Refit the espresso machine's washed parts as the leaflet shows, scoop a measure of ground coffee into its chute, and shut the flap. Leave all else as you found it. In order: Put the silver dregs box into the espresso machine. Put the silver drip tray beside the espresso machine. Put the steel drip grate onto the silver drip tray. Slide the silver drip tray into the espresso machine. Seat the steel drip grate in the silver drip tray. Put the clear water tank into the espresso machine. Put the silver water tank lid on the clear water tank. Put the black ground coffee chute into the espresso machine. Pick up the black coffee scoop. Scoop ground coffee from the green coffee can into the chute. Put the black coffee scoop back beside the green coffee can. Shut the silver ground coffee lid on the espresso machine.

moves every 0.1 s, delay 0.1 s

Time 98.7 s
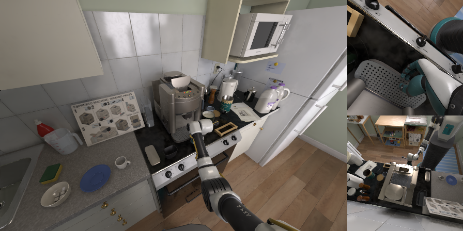C538 R531656396463551577525586455015t515532624i523562625m506562625r490540566l479539559e533623290

hold
Ri501500500
hold
Rm500498502
R495500502i500501500
R496500499
R497500497m501499501
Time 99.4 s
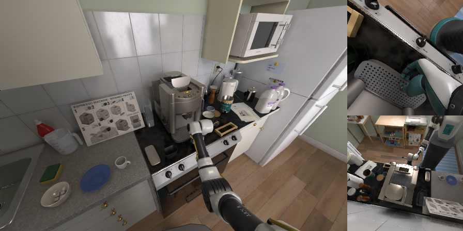C538 R532656396463551577525586455014t515532624i524562625m506561625r490540566l479539559e533623289

R500500494
R501499492
R502499491
Rm499500499
R500500496m499501499
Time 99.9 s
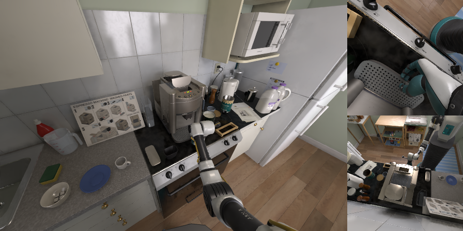C538 R533656393463550578524587456014t515532624i524562625m507560626r490540566l479539559e535625285

hold
Rm500501500
Rm500501500
R498500498
hold
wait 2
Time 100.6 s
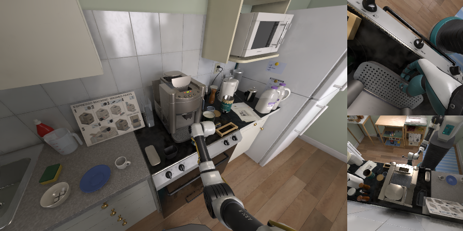C538 R533656392463550578524587456015t515532624i524562625m506562625r490540566l479539559e535626285

R506500501500496500500
R514500505501492500500
R523500509501488500500
R526501510502486500500
R527500511501486500500
R525500512501487500500
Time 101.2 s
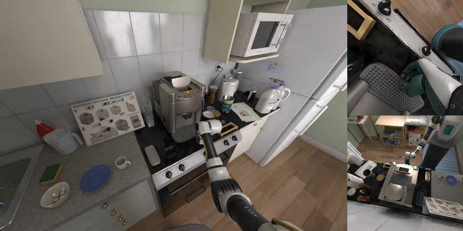C538 R540656396452549573530587461015t515532624i524562625m506562625r490540566l479539559e544623289

R523499513501488500500
R522500512501489500500
R520499511501490500500
R518498509500491500500
R512498506500493500500
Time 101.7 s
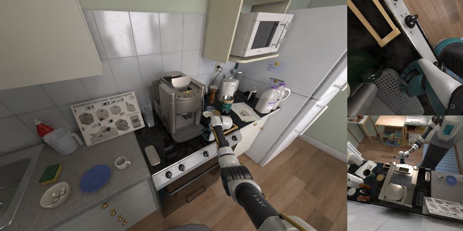C538 R552657403438547562536588469015t515532624i524562625m506562625r490540566l479539559e552613298

R506498504500496500500
R499499502
R496498500
R495498498
R496497497
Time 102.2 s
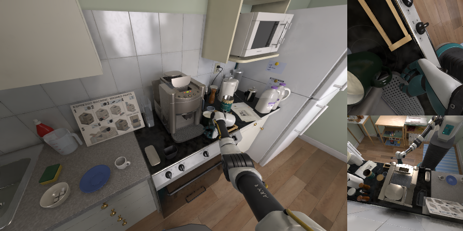C538 R555657407433547557538588472015t515532624i524562625m506562625r490540566l479539559e552604305

Ri500499500
hold
R499498489
R499498484
R495499479500499500500i499499500
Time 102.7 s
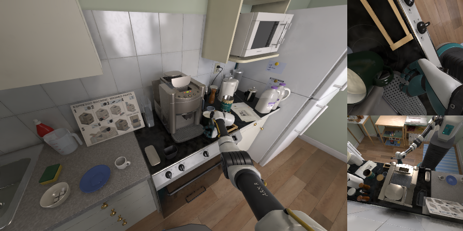C538 R555656408433547558538588472015t515532624i524562626m506562625r490540566l479539559e552604305

R488499479501497500500
R479500478501496500500
R472501477501495501500
R466501474501494501500
R463501472501494501500
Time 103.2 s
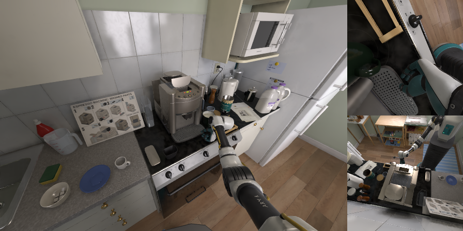C538 R548656398431547555539588474015t515532624i523561626m506562625r490540566l479539559e553615295

R460502472501492501500
R459502474501491501500
R457503476501490501500
R457503478501489500500
R457503479501489500500
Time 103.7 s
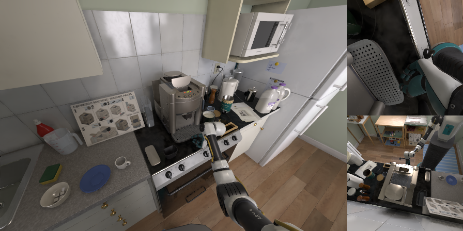C538 R529657386424545547540589481015t515532624i523561626m506562625r490540566l479539559e546625285

R459502481501490500500
R464503484500493500500
R469502488500495500500
R474502492500496500500
R477502494
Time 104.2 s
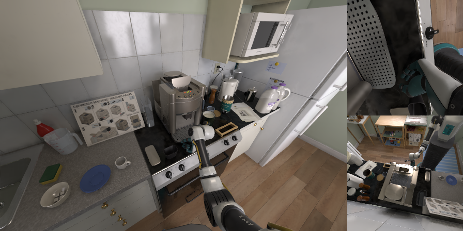C538 R511658378418544536543589487015t515532624i523561626m506562625r490540566l479539559e534629281

R486501497
hold
hold
R499500498
hold
R498500498500499500500
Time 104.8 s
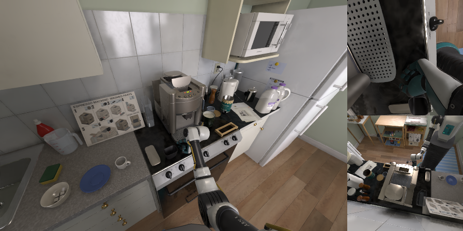C538 R505659376417544534543590488015t515532624i523561626m506562625r490540566l479539559e530629280

hold
hold
R501498502
R504496506
R503495508
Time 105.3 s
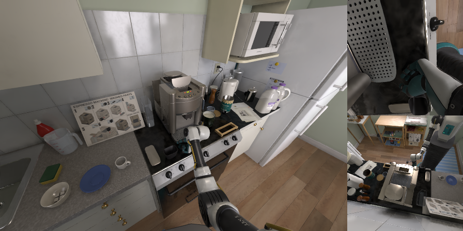C538 R506658377417544533543590489015t515532624i523561626m506562625r490540566l479539559e530629281

R500497507
R497498505
R495499503
R494501502
R493501502i501501500
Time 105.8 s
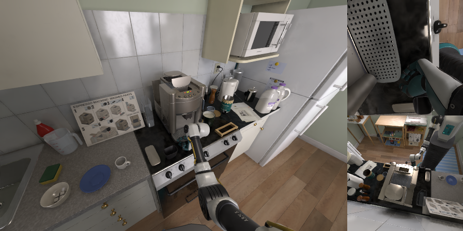C538 R506657381417544533543590489015t515532624i523561626m506562625r490540566l479539559e530626284

R494500502
R495500501
R496500500
R496500500
hold
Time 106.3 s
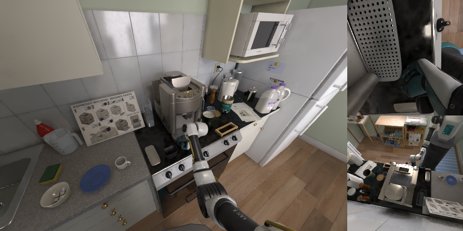C538 R504657382417544533543590489015t515532624i524562626m506562625r490540566l479539559e529625286

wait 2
R497500500
R496500501
Ri500500499
R497500501
hold
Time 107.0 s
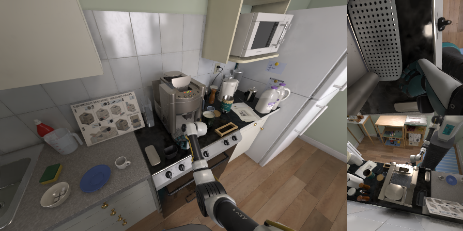C538 R503657383417544533543590488015t515532624i524562625m506562625r490540566l479539559e528625286

R497499500
Ri500500501
hold
R498500500i501500501
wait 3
R502500497
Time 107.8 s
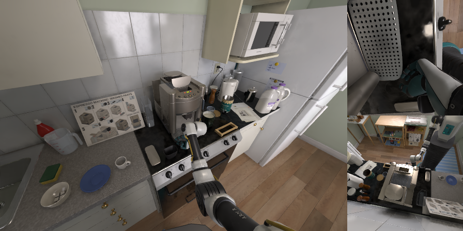C538 R503657383417544533543590488014t515532624i524561625m506562625r490540566l479539559e528624287

R505499494501501500500i501502500
R508500494500507500500
R507500495499513499500
R505500496499517499500i499500500
R504500497499518499500i499499500
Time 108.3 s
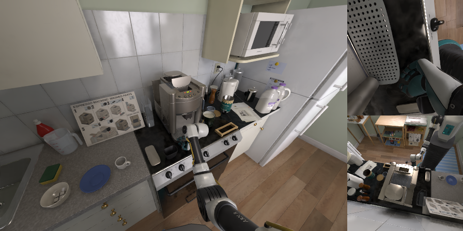C538 R506657382422545543542589483015t515532624i524563625m506562625r490540566l479539559e529626283

R504501499499518499500
R504500500499518499500
R504500500499517499500
R503500501499515499500
R500500503500509500500
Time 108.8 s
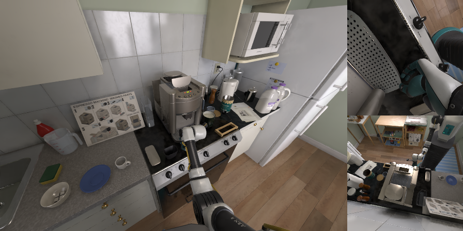C538 R510657383438547563535588469015t515532624i523562625m506562625r490540566l479539559e525628279

R498500504
R498500503
R497500502
R496500502
R496500503
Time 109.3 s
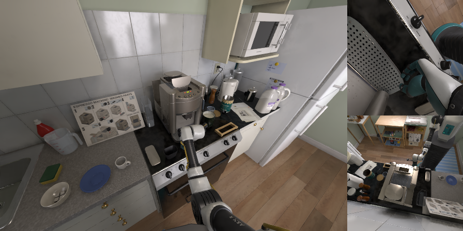C538 R510657385442547566534588467015t515532624i523562625m506562625r490540566l479539559e524628280

Ri501500500
hold
hold
R504499497
R511498491
R520499492501498499500
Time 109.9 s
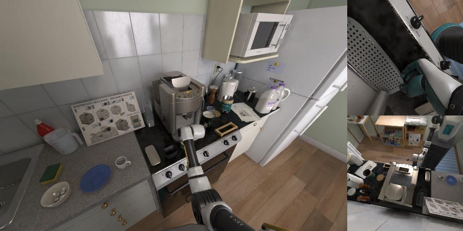C538 R511656385442547567534588467015t515532624i524563625m506562625r490540566l479539559e524628281

R523500497501497498500
R530501506502496498500
R535502512502494497500
R542502517502493496500
R545502520502492496500
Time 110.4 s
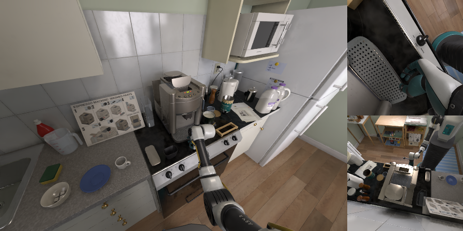C538 R526657387439548564539588471015t515532624i524562625m506562625r490540566l479539559e535629281

R547503521502492496500
R546502520502492496500
R542502517502493496500
R536501514502494497500
R526501512501496498500
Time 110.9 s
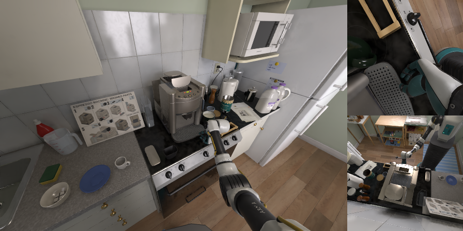C538 R548658397434550557547586480015t515532624i524562625m506562625r490540566l479539559e550620291

R518500511501498498500
R509501509
R506501507500500499500
R504500505
R504499503
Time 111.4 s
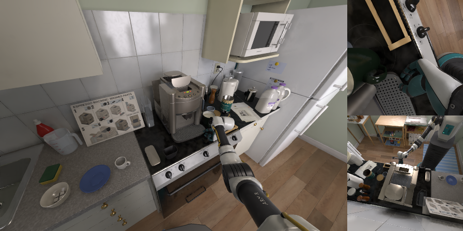C538 R556659404433550555549585482015t515532624i524562625m506562625r490540566l479539559e553612298

R502499500
hold
hold
hold
R498498497
R499497498
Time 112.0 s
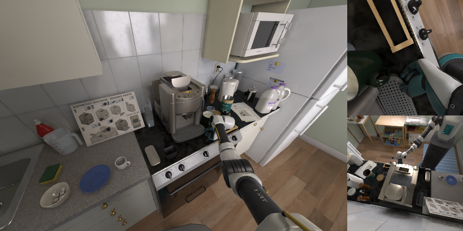C538 R557659406434550555549585482015t515532624i524562625m506562625r490540566l479539559e553609301

R499496499
R499496497
hold
R498498495
hold
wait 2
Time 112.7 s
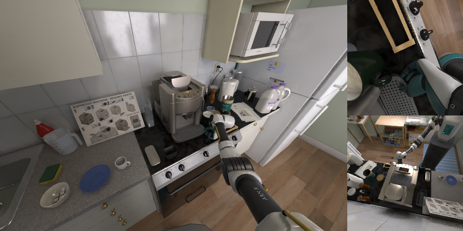C538 R557659407434550555549585482015t515532624i524562625m506562625r490540566l479539559e552607302

R499498495t500504500i499495500m500495500
R499497495
R500497495t500504500i500495500m500495500
R499497496t500504500i500494500m500495500
R499497495t500504500i500495500m500495500
Rt500504500i500494500m500495500
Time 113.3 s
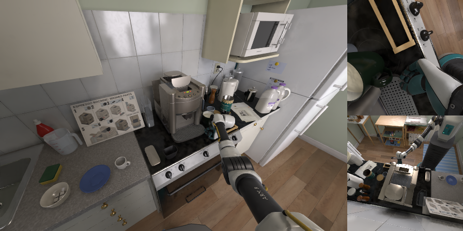C538 R558658407434550555549585482003t515537624i524555626m506555626r490540566l479539559e552607303

Rt500504500
Ri500498499m500499499
Rt500504499i499496499m500497499
Rt501509497i498495498m500495498r500500497l500500498
Rt500505498i499496499m500496499
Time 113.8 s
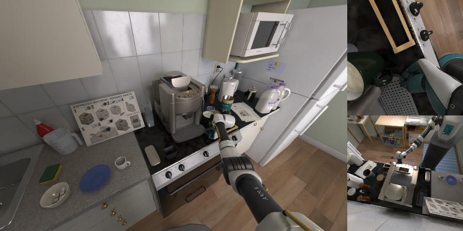C538 R558658407434550555549585482000t515541624i524551626m506551625r490540566l479539559e553607303

Rt500503499i500498499m500498499r500500497l500500497
Rr500501498
Rl500501499
hold
hold
Rr500500501l500500501
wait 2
Rt500503499i500501500
